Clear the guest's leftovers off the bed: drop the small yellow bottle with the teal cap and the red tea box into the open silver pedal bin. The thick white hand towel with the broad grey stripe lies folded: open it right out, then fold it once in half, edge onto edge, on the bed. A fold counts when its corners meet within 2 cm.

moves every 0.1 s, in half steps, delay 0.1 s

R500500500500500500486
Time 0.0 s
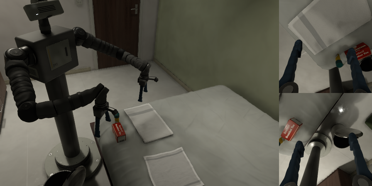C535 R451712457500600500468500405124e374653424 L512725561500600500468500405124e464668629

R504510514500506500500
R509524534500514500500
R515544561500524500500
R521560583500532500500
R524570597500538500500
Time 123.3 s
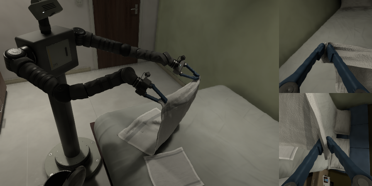C535 R540665459584546472540412475002e406648453 L604669535589536471456547424004e475649598

R527588475 L497596503
R524580478 L494586508
R517554486 L493558506
L497532505
L499512502
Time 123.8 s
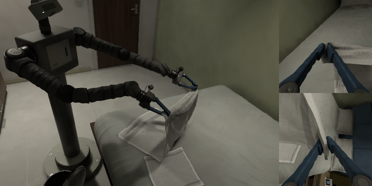C535 R545680455584546472540412475002e408651458 L604684535589534471457548424004e473655595

R500502500
hold
hold
hold
hold
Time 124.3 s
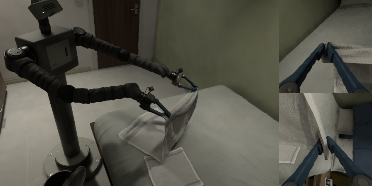C535 R545682454584546472540412475002e408651458 L604686536589534471457548424004e473656595

hold
hold
hold
hold
hold
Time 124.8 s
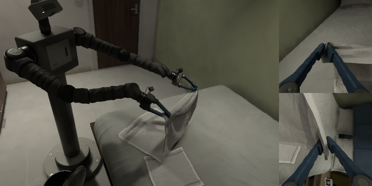C535 R545682454584546472540412475002e408651458 L604686536589534471457548424004e473656595

hold
hold
hold
hold
hold
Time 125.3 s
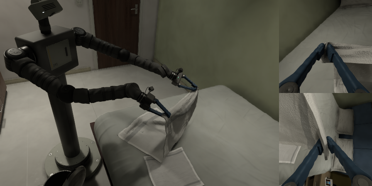C535 R545681454584546472540412475002e408651458 L604686536589534471457548424004e473656595

hold
hold
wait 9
R484480510500498500500 L483478514500498502500e502500545
R470458521500496502500 L464454529501496506500
R455436533502494501500e476488450 L441428547502494510500
